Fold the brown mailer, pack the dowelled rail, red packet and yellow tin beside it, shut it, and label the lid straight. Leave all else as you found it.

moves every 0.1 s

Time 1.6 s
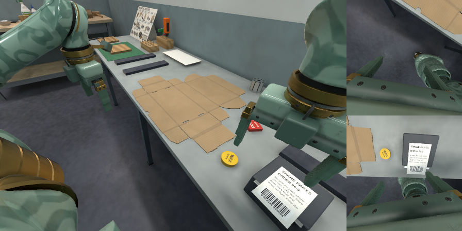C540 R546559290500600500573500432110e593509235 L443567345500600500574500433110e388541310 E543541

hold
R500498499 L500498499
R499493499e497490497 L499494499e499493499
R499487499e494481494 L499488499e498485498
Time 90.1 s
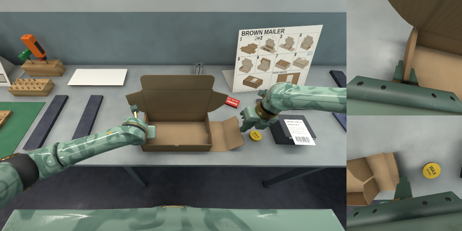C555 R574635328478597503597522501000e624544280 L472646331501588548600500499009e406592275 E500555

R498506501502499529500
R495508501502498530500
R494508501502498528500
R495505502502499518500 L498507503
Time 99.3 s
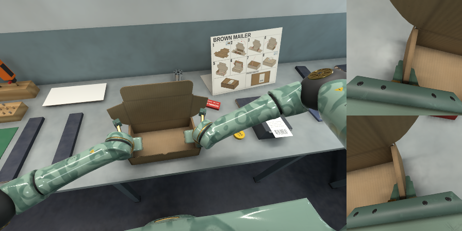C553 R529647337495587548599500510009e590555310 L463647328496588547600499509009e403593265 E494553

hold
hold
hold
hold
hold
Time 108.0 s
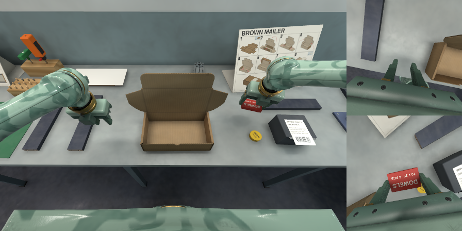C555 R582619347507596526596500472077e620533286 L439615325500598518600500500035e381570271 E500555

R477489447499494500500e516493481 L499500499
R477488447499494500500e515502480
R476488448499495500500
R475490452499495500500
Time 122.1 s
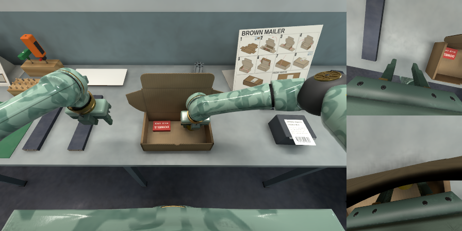C555 R523646341500597526600500500060e582557305 L438615324500598518600500499043e381570271 E500555

R500496500 L472470489500503500509
R500476499 L465463486500503500500
R501455499 L464461485501503500507
R503445499 L465461486501504500500
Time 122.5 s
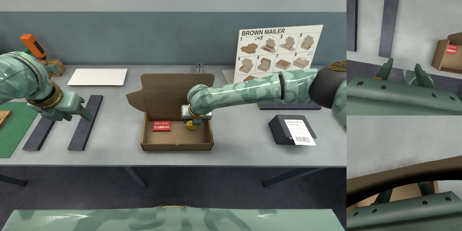C555 R523634341500596527600500501060e585552306 L424600319501598519600500495058e371557262 E500555

R506444497 L465461486500504500508
R514448493 L464461486500503500500
R523453489499499499500 L464461485500503500508
R533458485 L465461485500504500500
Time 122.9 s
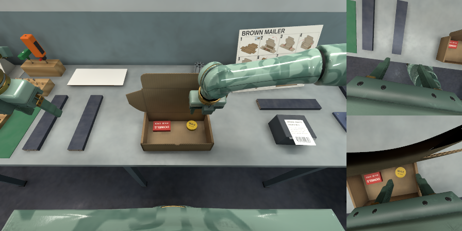C555 R530613337500596526600500502060e594538304 L409584313502598519599500490074e364541248 E500555

R540462482498498500500 L465461485500504500508
R544464481498498500500 L465461486501503500500
R544464481498498499500 L465462486501503500508
R543464480 L465462486500503500500
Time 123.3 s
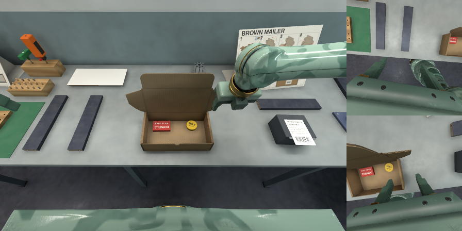C555 R548598330499597525600500504060e612528293 L394568308503598520599500485090e363526232 E500555

R543464481498498499500 L467464486500503500500
R543464483498498499500 L479477491500502500500
R543463484498497499500
R543462487497497499500 L499500500
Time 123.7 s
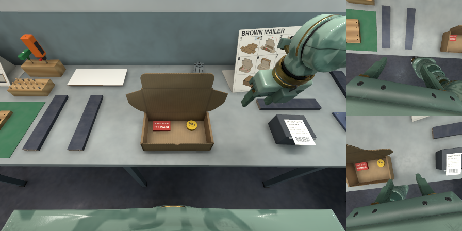C555 R565583323498597523600500508060e626523275 L386560305504598520598500482090e364521226 E500555

R543461490497496499500
R542459490497496499500
R542459490497495499500
R542460491497495499500
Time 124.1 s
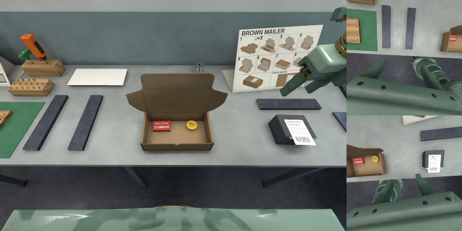C555 R583566319497598520599500515060e634523259 L386561305504598520598500483090e364521226 E500555

R540463492497496499500
R525476495
R510490498499499500500
hold
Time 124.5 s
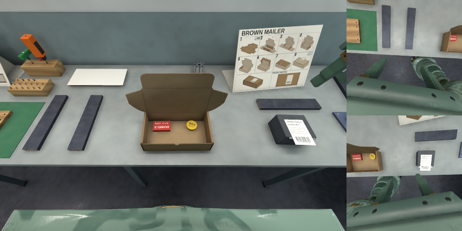C555 R591558317497598518598500518060e636524253 L386561305504598520598500483090e364521226 E500555

hold
hold
B501494495
B504483487
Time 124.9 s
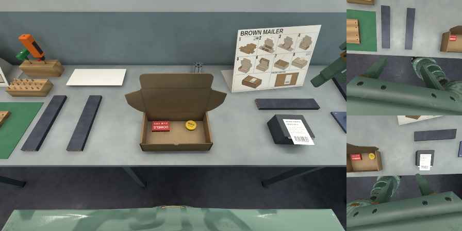C555 R592558317497598518598500517060e637524254 L387561305504598520598500483090e364521225 E500555

B506471478
B508461470
B509452462
B510445457
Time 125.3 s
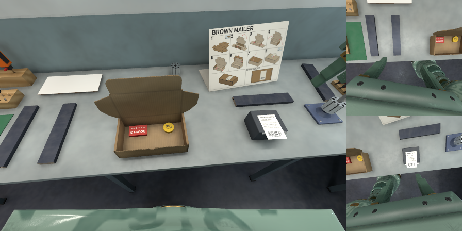C555 R592558317497598518598500517060e633524254 L386561305504598520598500483090e361521223 E500555

B511440454
B511438452
B511439452
B511442455
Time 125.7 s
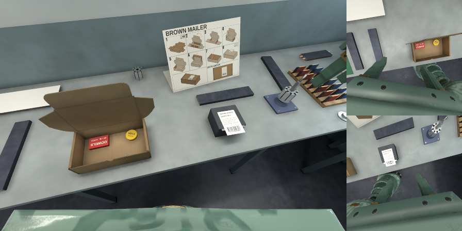C555 R591558317497598518598500518060e632524254 L386560305503598520598500483090e360521222 E500555

B510448460
B508457467
B506467475
B504478483
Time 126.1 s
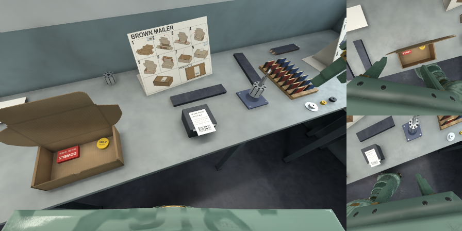C555 R591558317496598518598500518060e634524253 L386560305503598520598500483090e362521224 E500555

B503490492
B504494494
B508488488
B514478479
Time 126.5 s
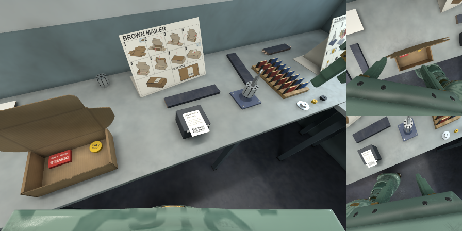C555 R592558317497598518598499517060e637524254 L387561305504598520598499482090e365521224 E500555

B519469471
B523462464
B526456459
B529452455
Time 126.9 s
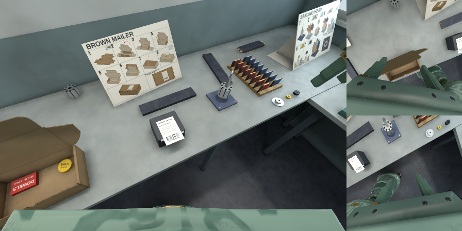C555 R592558317497598518598500517060e634524253 L386561305504598520598500483090e362521222 E500555

B530449453
B530449453
B529451454
B527455458
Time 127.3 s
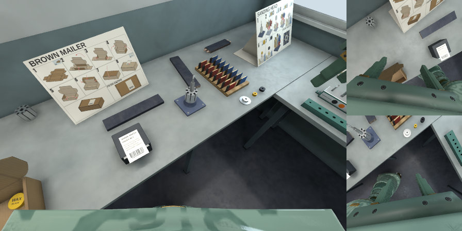C555 R591558317497598518598500518060e633524253 L386560305503598520598500483090e361521222 E500555

B524461464
B520468470
B515476477
B509486487
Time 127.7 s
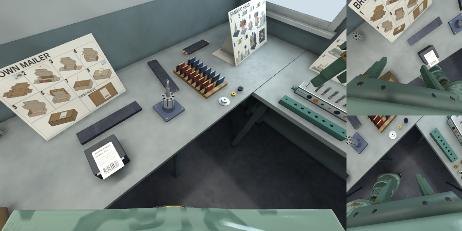C555 R591559317496598517598500518060e635524252 L386560305503598520598500483090e362521224 E500555

B504494495
B503497496
B507495492
B512491488
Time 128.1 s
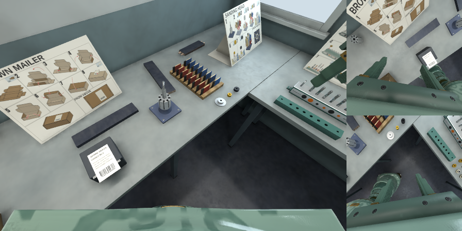C555 R592558317497598518598500517060e637524253 L386561305504598520598500483090e364521225 E500555

B517487483
B521483479
B524480475
B527478472
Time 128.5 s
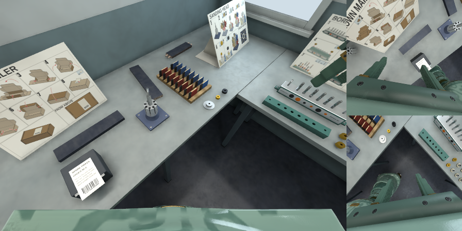C555 R592558317497598518598500517060e635524253 L386561305504598520598500483090e363521223 E500555

B529476469
B531474467
B533473466
B533473465
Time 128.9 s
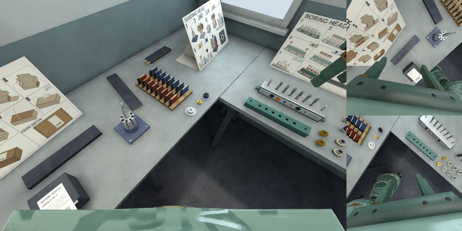C555 R591558317497598518598500517060e635524253 L386561305504598520598500483090e363521222 E500555

B533473465
B532473466
B531475468
B529477470
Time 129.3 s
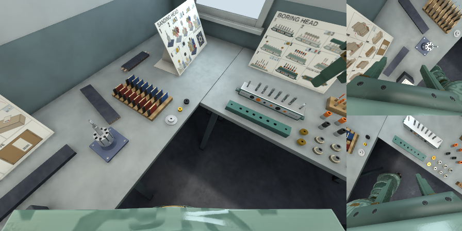C555 R591558317497598518598500518060e635524252 L386560305503598520598500483090e362521222 E500555

B526479473
B523481476
B519485480
B515488485
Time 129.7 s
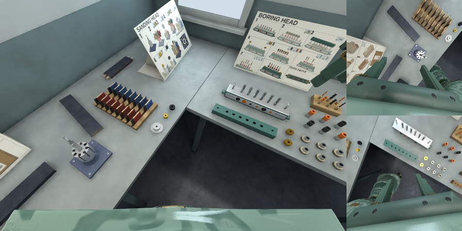C555 R591558317497598518598500518060e635524252 L386560305503598520598500483090e363521224 E500555

B510492489
B505495494
B503498497
B504499497
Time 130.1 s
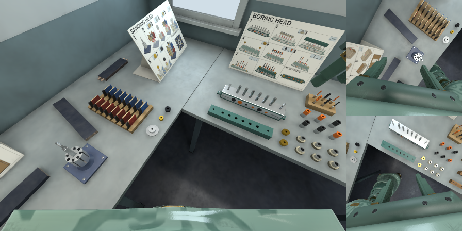C555 R591558317497598518598500518060e636524253 L386560305503598520598500483090e364521226 E500555

B507498494
B511496491
B515495488
B519494484
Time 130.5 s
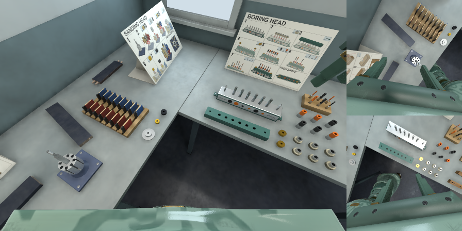C555 R591558317497598518598500517060e636524253 L386560305503598520598500483090e363521224 E500555

B522493481
B525492479
B528490477
B531489475
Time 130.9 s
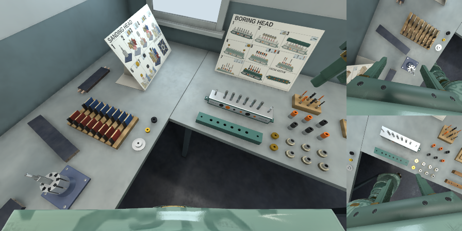C555 R592558317497598518598500517060e636524253 L386561305504598520598500483090e364521223 E500555

B532489473
B533489472
B534488471
B534488471
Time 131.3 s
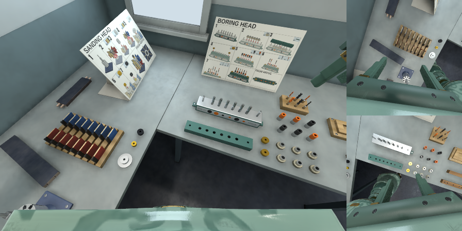C555 R592558317497598518598500517060e636524253 L386561305504598520598500483090e364521222 E500555

B534488471
B533489472
B532489473
B530490475
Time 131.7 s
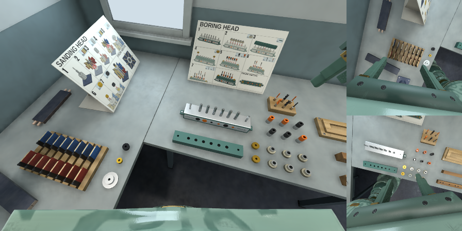C555 R591558317497598518598500517060e636524252 L386561305504598520598500483090e364521223 E500555

B528490477
B526491479
B523492481
B519494484
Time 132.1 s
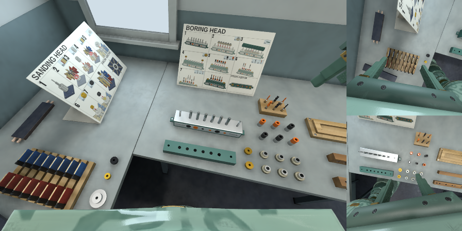C555 R591558317497598518598500518060e636524252 L386561305503598520598500483090e363521223 E500555

B515495487
B512496490
B508497493
hold
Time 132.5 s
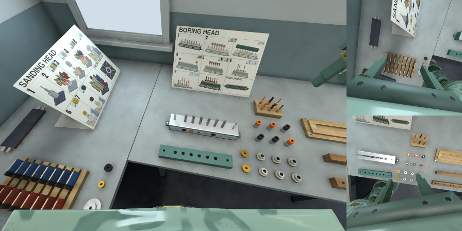C555 R591558317497598517598500518060e636524252 L386561305503598520598500483090e364521225 E500555

hold
hold
hold
hold
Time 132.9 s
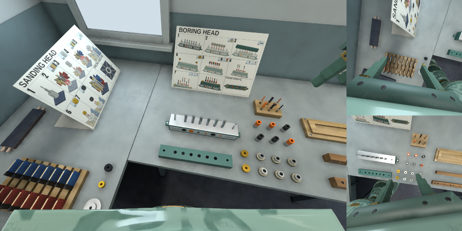C555 R591558317497598518598500517060e637524253 L386561305504598520598500483090e364521226 E500555

hold
hold
hold
R500503500e500504501 L500503500
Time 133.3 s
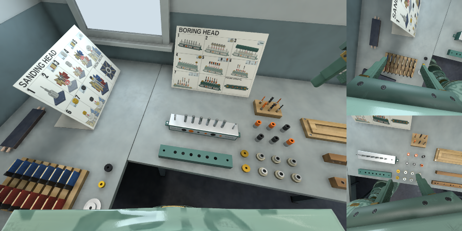C555 R591558317497598518598500518060e636524253 L386561305504598520598500483090e364521226 E500555

R500509501e500513503 L500509501e504493497
R500516501e501523505 L500515501e507490495
R501522500e501528505 L501521501e508493496
R500527500e502529503 L501526501500500500500e508497497
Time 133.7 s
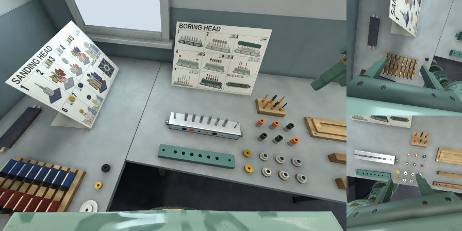C555 R592560315497598517598500517060e637525252 L386562303503598520598500483090e366512222 E500555

R500525500e501526503 L500524500e508500498
R500521500499500500500e501525503 L500521500e508503498
R500520500e501525504 L500520500e508506499
R500520500e501526504 L500520500e508508499
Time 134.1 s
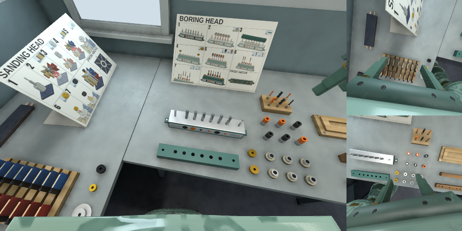C555 R592560312497599517598500518060e637527250 L386563300504598519599500483090e369504218 E500555

R500522500e501527503 L500522500e508509499
R500522500e501527503 L500521499e508509500
R500520500e501525503 L500520499e508509500
R500521499e501524502 L500520499e508509500
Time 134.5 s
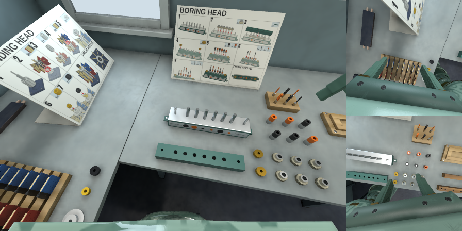C555 R591560308497599517598500518060e638529247 L386562296504598519599500483090e373499214 E500555

R500520499e501524502 L500520500e508509500
R500519499e501523502 L500519499e509508500
R500516499501500500500e501522502 L500517499e510507500
R500512499e501522503 L500512499e512507499
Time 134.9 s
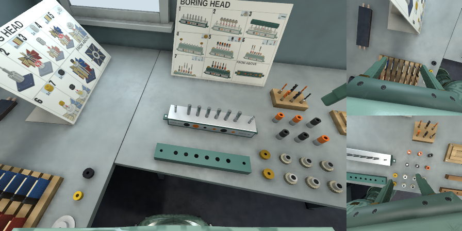C555 R591559304497598518598500517060e638530244 L386562292504598519599500483090e376494210 E500555

Re500515503 Le510502498
R500501499 L500500499
hold
hold
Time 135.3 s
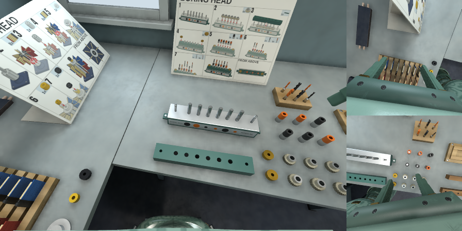C555 R591557302497598518598500517060e638531244 L386559290504598520599500483090e379491209 E500555

hold
L483511511501500500500
L465521521
L456527526502501500500
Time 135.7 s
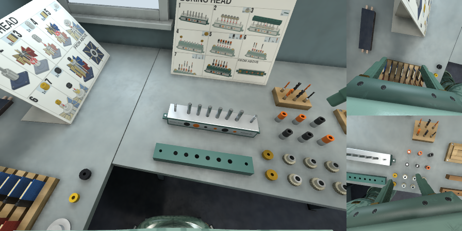C555 R591557302497598518598500517060e638531244 L377565296504598520598499483090e375495212 E500555

L455527526
L457525525502500500500
L457525525
L456526526502500501500
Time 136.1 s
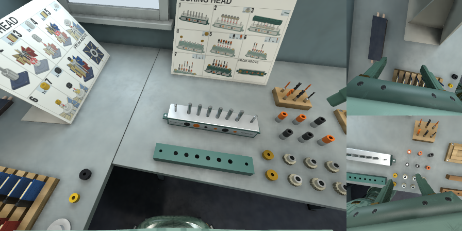C555 R591557302497598518598500517060e638531244 L359576307505597522598499482090e368507222 E500555

L455526526502500501500
L455525526502500501500
L456525526502500501500
L455526525502499501500
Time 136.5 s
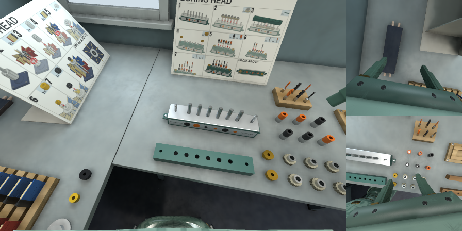C555 R591557302497598518598500517060e638531244 L341586318505597524598500481090e363527234 E500555

L458527522502499500500e506570540
L475519514
L492507507
L499500500
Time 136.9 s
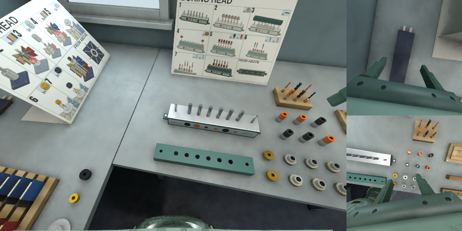C555 R591557302497598518598500517060e638531244 L332592323505597526598500481090e365546246 E500555

hold
L498502500
L496515501
L494528501
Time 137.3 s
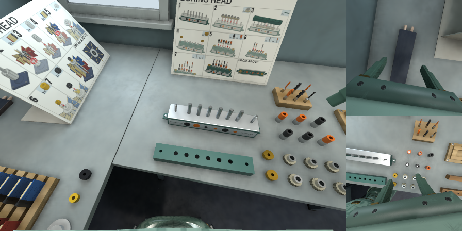C555 R591557302497598518598500517060e638531244 L331596323505597526598500481090e365547246 E500555

L494535500
L496535500
L498529500
L499521500
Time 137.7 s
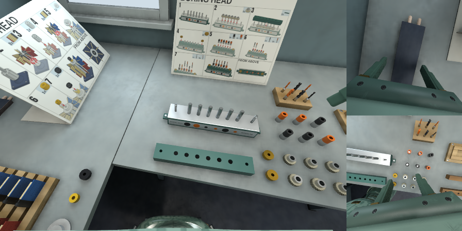C555 R591557302497598518598500517060e638531244 L330610323505597526598500481090e367553248 E500555

L500511499
hold
hold
L500499500500499500500
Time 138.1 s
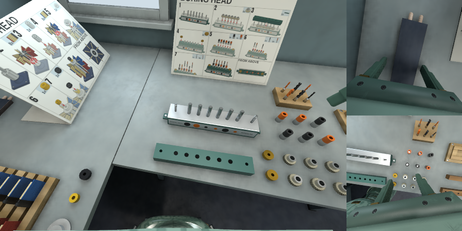C555 R591557302497598518598500517060e638531244 L330612323505597526598500481090e367554248 E500555

L500500500500499500460
L500500500500500500460
L500499500500500500460
L500499500500500500490
L500499500500500500490
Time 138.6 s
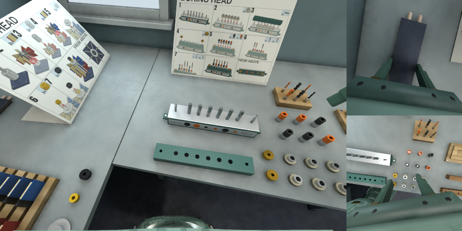C555 R591557302497598518598500517060e639531244 L330612323505597526598500482061e367554248 E500555

L500499499500500500490
hold
hold
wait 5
R501499499 L501498500
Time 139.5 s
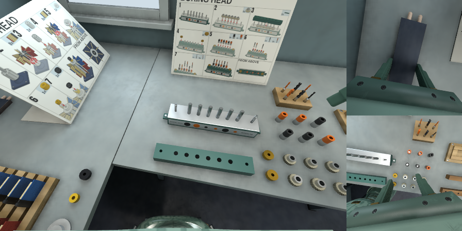C555 R591557302497598518598500517060e639531244 L330612323505597526598500482061e367554248 E500555

hold
hold
hold
L500477500
R500500499 L501455498500501500500
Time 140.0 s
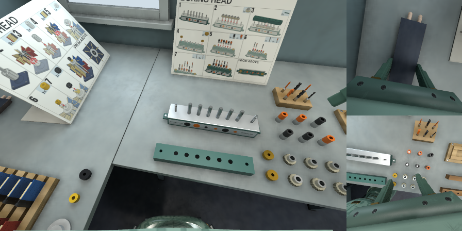C555 R592557302497598517598500517060e639531243 L330609323505597526598500482061e367553248 E500555

L504446489500506500500
L508453479500511500500
L512461469500518500500
L517466460500523500500e498420461
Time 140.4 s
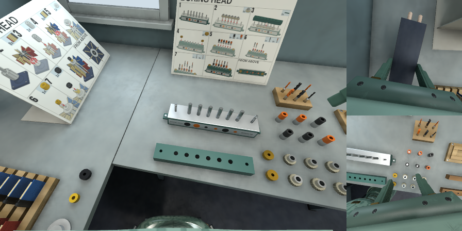C555 R592557302497598517598500517060e639531243 L333590315507597525595501468061e363536238 E500555

L519468454500525500500e506424463
L518470451500524499500e511445463
L521473455500524499500
L526476461499522499500
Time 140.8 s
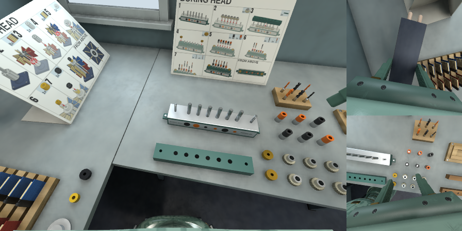C555 R592558302497598517598500517060e639531244 L340578297515597521578501437061e366511223 E500555

L537480471499518499500
L548485481499515499500
L554488487499513500500
L555489489499512500500
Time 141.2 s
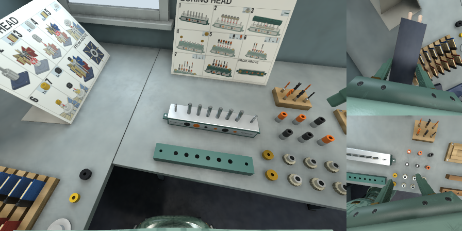C555 R592558302497598517598500517060e639531244 L358571288519597516562501421061e372503212 E500555

L556488490500512499500
L556489490500512499500
L555489490500512499500
L555489490500512499500
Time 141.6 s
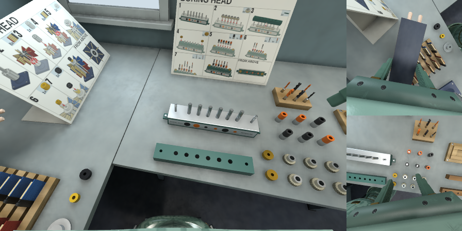C555 R592558302497598517598500517060e639531244 L381567284521597513548501412061e376497206 E500555

L556488490500512499500
L552489491499511499500
L533493494499507499500
L513497497500503499500
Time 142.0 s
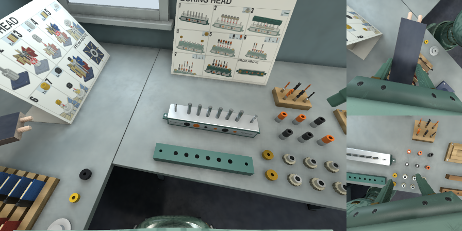C555 R592558302497598518598500517060e638531244 L400563281523597509535500406061e378494205 E500555

hold
hold
hold
R500496499e500498500 L501495500e500495500
